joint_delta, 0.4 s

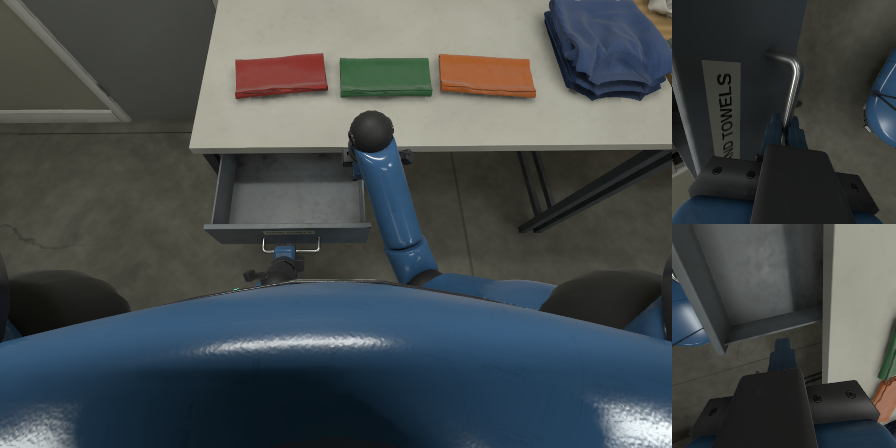R joints -24 10 117 -6 -112 -71, 481 -60 881, 26 1 -97, 96 5 26, 0. L joints -39 -33 114 -28 -54 -39, 325 129 699, 60 1 -80, -80 -1 -60, 12. Torso joints 625. Base. Head 0 69. Camera 87 0 1525, 36 0 -93, 0 -100 0

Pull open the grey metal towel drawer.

R500499501500500500500 L462488506478483541488
